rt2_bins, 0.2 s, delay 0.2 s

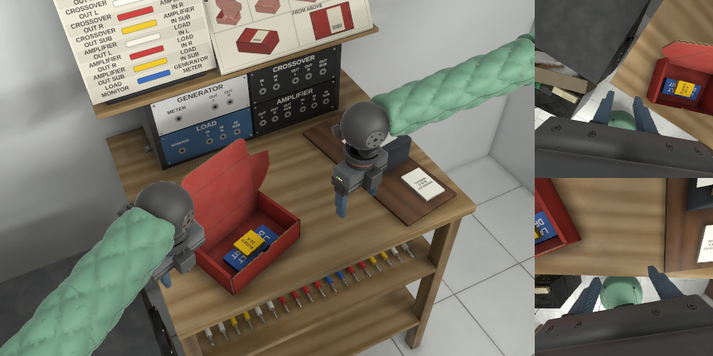R 638 -244 119, 1 0 -100, -9 -100 0, 81. L 738 148 171, 17 0 -99, 3 -100 0, 34. Base. Camera 211 362 968, 52 -45 -73, -69 -72 -6

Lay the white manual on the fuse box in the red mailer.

0 125 81 128 129 127 120 65 128 128 128 128 128 128 177 128 128 128
